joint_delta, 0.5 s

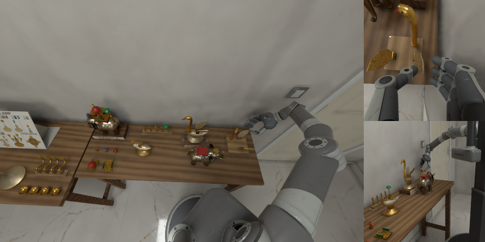R joints 8 84 38 44 -37 87 -59, 711 192 917, -30 44 -85, 76 65 6, 29, tips 0 -28 176, 30 26 178, 0 25 178, -30 25 178. Torso joints 920. Base. Head 43 56. Camera -8 205 1778, 41 38 -83, 68 -73 0

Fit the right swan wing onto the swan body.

R476519483490493510517493t500504500i500495500m500495500r500495500 B500500500
